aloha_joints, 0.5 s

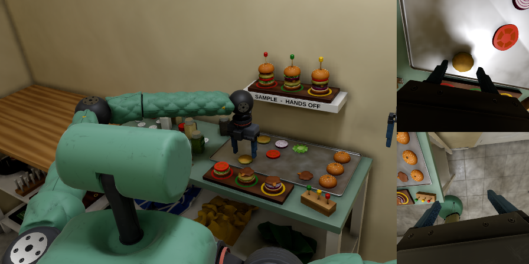R joints 144 88 -118 115 -77 112 -136, 547 -595 237, 0 0 -100, -26 -97 0, 110. L joints 101 16 -101 90 -80 82 -131, 789 -110 46, 0 0 -100, -39 -92 0, 68. Torso joints 532. Camera -365 -278 817, 83 24 -49, 21 -97 -12
[1.763, 0.277, -1.754, 1.563, -1.389, 1.436, -2.281, 0.62, 2.512, 1.528, -2.067, 2.000, -1.348, 1.949, -2.379, 1.00, 0.532]

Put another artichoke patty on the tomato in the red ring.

[1.745, 0.274, -1.779, 1.565, -1.407, 1.405, -2.278, 0.62, 2.512, 1.528, -2.067, 2.000, -1.348, 1.949, -2.379, 1.00, 0.532]
